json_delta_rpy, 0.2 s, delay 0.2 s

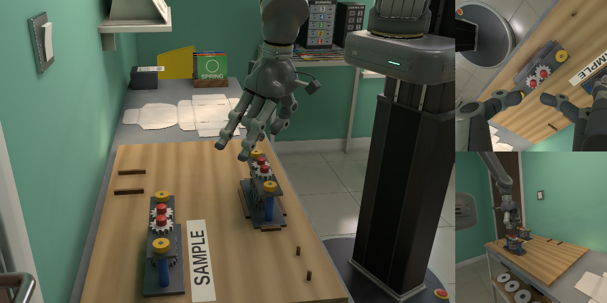R 500 57 182, 3 -8 -100, 96 29 0, 30, tips 0 -28 158, 30 114 165, 0 26 160, -30 117 164. Base. Camera 1016 761 555, -46 -78 -43, -86 51 0

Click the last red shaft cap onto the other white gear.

{"arm": {"position": {"x": -2.5, "y": 1.4, "z": 6.2}, "rotation": {"roll": 1.0, "pitch": 0.1, "yaw": 0.0}, "thumb": {"thumb_x": 0.0, "thumb_y": 1.0, "thumb_z": -0.2}, "index": {"index_x": 0.0, "index_y": 0.7, "index_z": -1.1}, "ring": {"ring_x": 0.0, "ring_y": 2.3, "ring_z": -0.9}}}
